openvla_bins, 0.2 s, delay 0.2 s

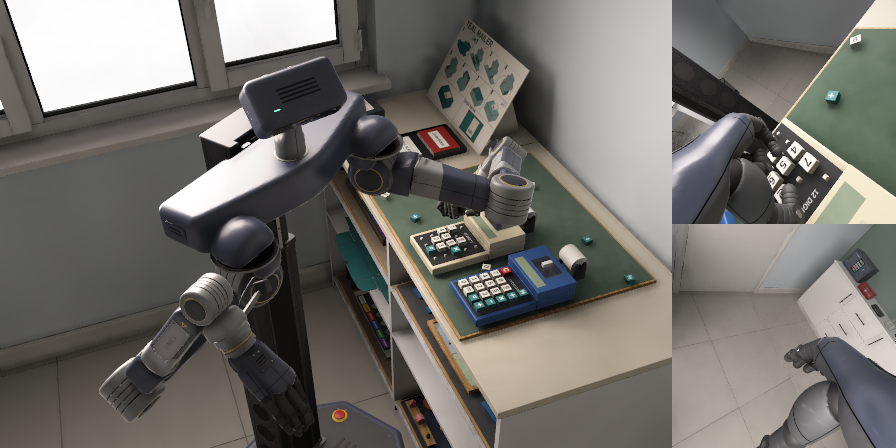R -95 312 1368, 7 78 62, 80 32 -50, 96, tips 15 -12 123, 21 106 124, 4 106 125, -13 107 122, -28 104 102. L 326 -17 2093, 7 78 62, 100 -2 -8, 20, tips 17 -22 107, 17 -71 108, 7 -44 72, -10 -40 62, -22 -40 56. Base. Camera 1406, -7 -78 -62

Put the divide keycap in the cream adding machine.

128 128 128 128 128 128 255 128 128 128 128 128 128 128 128 128 128 128 128 128 128 128 158 127 124 132 174 163 53 128 128 128 128 128 128 128 128 128 128 128 129 129 129 129 128 128 128
